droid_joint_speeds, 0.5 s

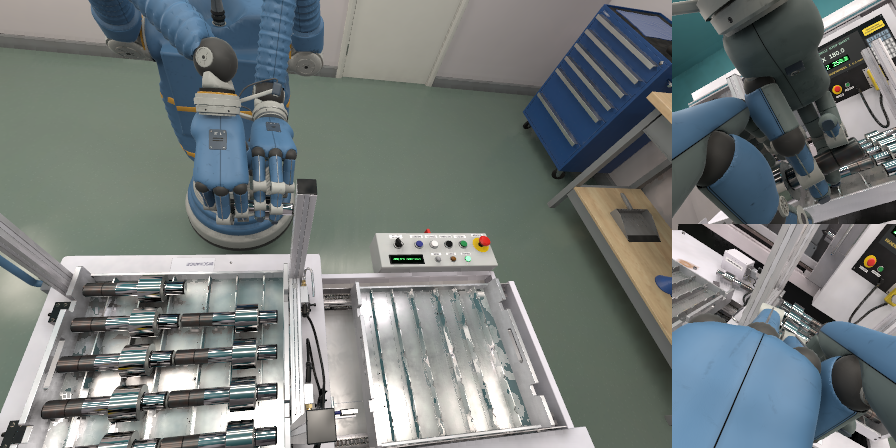R joints 150 -6 44 84 124 48 -111, 706 102 250, 4 2 -100, 100 -1 4, 0, tips 28 68 196, 38 96 197, 7 92 192, -19 53 115. L joints 166 -7 16 132 27 51 -3, 709 155 261, 71 -4 -70, -70 -17 -70, 91, tips 35 -23 201, 38 -138 203, 7 -142 205, -17 -49 148. Torso joints 17. Camera 1185 188 908, -54 18 -82, 9 98 16

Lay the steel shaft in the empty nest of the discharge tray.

[0.00, 0.00, 0.00, 0.00, 0.00, 0.00, 0.00, 1.00, 0.000, 0.000, 0.000, 0.000, 0.000, 0.000, 0.000, 0.000, 0.000, 0.000, 0.000, 0.000, 0.00, 0.01, 0.00, 0.00, -0.01, 0.01, 0.00, 0.24, -0.018, 0.015, -0.004, -0.002, -0.009, -0.005, 0.000, -0.005, -0.010, 0.000, 0.000, 0.000, 0.000]
